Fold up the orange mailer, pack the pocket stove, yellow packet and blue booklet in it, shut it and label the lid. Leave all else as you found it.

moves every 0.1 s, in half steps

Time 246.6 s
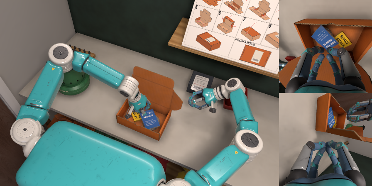C553 R566741414424564509469450581004t500491622i508500622m500508622r492500622e593700338 L507746403528595511410530468013t500513623i513500623m500487623r487500623e426675418

R441504536 L528568495509498512500
R469500515t500507496i490500495m500490494r510500494 L514582503
Rt500501500i500500501m500499500r501500500 L504572505500500500500
Rt500501499i498500499m500497499r502500499 L502546501e510524499
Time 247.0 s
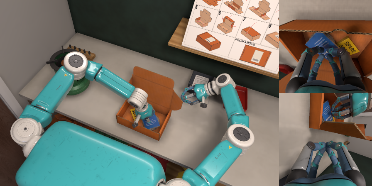C553 R558741419424564510468451581002t500492622i507500622m500508622r493500622e590701342 L511762403522596515409526469013t500513623i514500623m500487623r487500623e435684416

R499498497 L500526500e508512498
Rt500502499r503500498 L499522497
L496520498
Lt500505502
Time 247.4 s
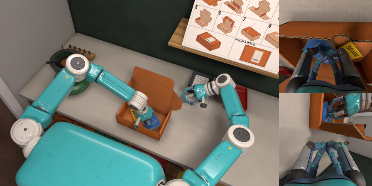C553 R558741419424565510469450581003t500491622i508500622m500508622r493500622e590701342 L512766403523596516409527469008t500509621i512500622m500487623r487500623e436686416

Rr503500499 Lt500507503i502500502
Lt500508504
Lt500509505
Li503500503
Lt500511505
R501498503 Lt500512505
